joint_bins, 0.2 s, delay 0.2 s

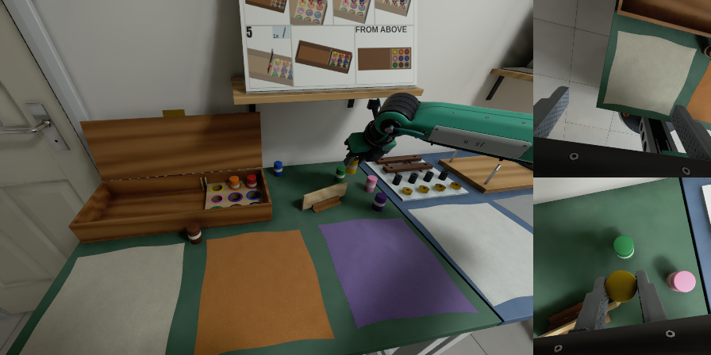R joints 123 66 -117 110 -99 67 -132, 628 -390 121, 51 -3 -86, -5 -100 1, 30. L joints -13 137 36 96 137 -98 30, 481 344 358, 0 0 -100, 0 -100 0, 110. Torso joints 456. Base. Head -12 36. Camera 139 -19 463, 79 -17 -59, -21 -98 0

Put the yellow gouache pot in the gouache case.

125 111 131 131 126 129 148 1 128 128 128 128 128 128 128 255 128 128 128 128 128 128
